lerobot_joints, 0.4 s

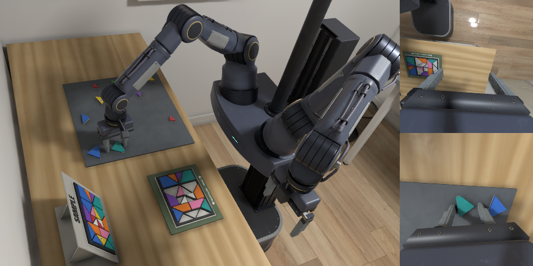R joints -22 66 -18 67 -4 53 99, 586 -70 23, 0 0 -100, 99 12 0, 53. L joints 10 1 -22 95 -17 74 -28, 330 461 273, 0 0 -100, 0 100 0, 110. Torso joints 535. Base. Camera 824 749 1000, -40 -57 -71, -89 42 16
{"right_j1.pos": -22.2, "right_j2.pos": 66.0, "right_j3.pos": -18.2, "right_j4.pos": 67.2, "right_j5.pos": -3.7, "right_j6.pos": 53.1, "right_j7.pos": 99.0, "right_grip.pos": 49, "left_j1.pos": 9.7, "left_j2.pos": 0.7, "left_j3.pos": -22.1, "left_j4.pos": 95.4, "left_j5.pos": -17.4, "left_j6.pos": 73.9, "left_j7.pos": -28.4, "left_grip.pos": 100, "t1.pos": 535.2, "forward.pos": 0.0, "left.pos": 0.0, "turn_left.pos": 0.0}

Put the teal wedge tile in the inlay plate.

{"right_j1.pos": -22.2, "right_j2.pos": 66.2, "right_j3.pos": -18.2, "right_j4.pos": 67.1, "right_j5.pos": -3.7, "right_j6.pos": 53.1, "right_j7.pos": 99.0, "right_grip.pos": 27, "left_j1.pos": 9.7, "left_j2.pos": 0.7, "left_j3.pos": -22.1, "left_j4.pos": 95.4, "left_j5.pos": -17.4, "left_j6.pos": 73.9, "left_j7.pos": -28.4, "left_grip.pos": 100, "t1.pos": 535.2, "forward.pos": -0.1, "left.pos": 0.1, "turn_left.pos": 0.0}
